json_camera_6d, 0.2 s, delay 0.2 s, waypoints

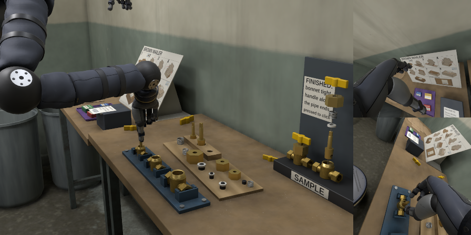R -104 50 1096, 2 95 30, -17 -30 94, 10, tips 15 29 124, 15 65 126, 6 43 73, -10 40 65, -22 39 59. L -215 -420 1432, 2 95 30, -48 27 -83, 96, tips 15 12 123, 21 -106 124, 4 -106 125, -13 -107 122, -28 -104 102. Base. Camera 448, -3 -95 -30
{"right": {"position": [-0.104, 0.050, 1.096], "rotation": [-0.986, 0.070, -0.154, -0.168, -0.296, 0.940], "gripper": 0.010, "thumb": [0.015, 0.029, 0.124], "index": [0.015, 0.065, 0.126], "middle": [0.006, 0.043, 0.073], "ring": [-0.010, 0.040, 0.065], "little": [-0.022, 0.039, 0.059]}, "left": {"position": [-0.215, -0.420, 1.432], "rotation": [0.877, 0.123, -0.465, -0.480, 0.273, -0.834], "gripper": 0.096, "thumb": [0.015, 0.012, 0.123], "index": [0.021, -0.106, 0.124], "middle": [0.004, -0.106, 0.125], "ring": [-0.013, -0.107, 0.122], "little": [-0.028, -0.104, 0.102]}, "base": [0.000, 0.000, 0.000]}

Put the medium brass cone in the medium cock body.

{"right": {"position": [-0.065, 0.015, 1.106], "rotation": [-0.968, 0.099, -0.231, -0.251, -0.305, 0.919], "gripper": 0.011, "thumb": [0.015, 0.029, 0.124], "index": [0.015, 0.065, 0.126], "middle": [0.006, 0.044, 0.074], "ring": [-0.010, 0.040, 0.065], "little": [-0.021, 0.039, 0.059]}, "left": {"position": [-0.215, -0.420, 1.432], "rotation": [0.877, 0.122, -0.465, -0.480, 0.273, -0.834], "gripper": 0.096, "thumb": [0.015, 0.012, 0.123], "index": [0.021, -0.106, 0.124], "middle": [0.004, -0.106, 0.125], "ring": [-0.013, -0.107, 0.122], "little": [-0.028, -0.104, 0.102]}, "base": [0.000, 0.000, 0.000]}
